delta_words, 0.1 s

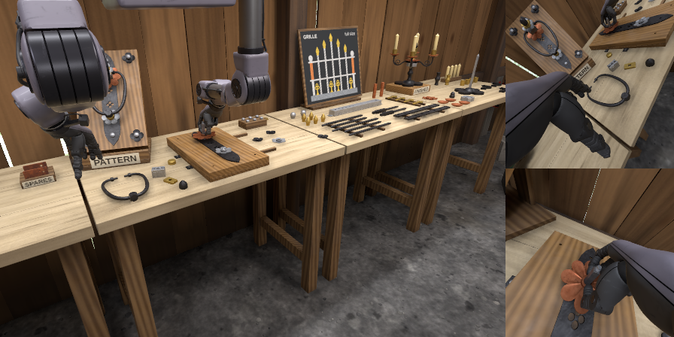R -211 443 1270, -18 97 -15, -42 6 90, 10, tips 15 29 109, 22 61 110, 5 45 63, -12 43 56, -28 40 51. L -448 349 784, 0 100 0, 6 0 -100, 96, tips 15 12 123, 26 -105 124, 5 -106 125, -16 -106 122, -40 -102 103. Base. Camera 1323, -1 43 90, 100 3 0

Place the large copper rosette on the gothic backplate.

R down 5 close 10t504517492i499485491m500500500r500500500l500500500 L right 0 B500500500
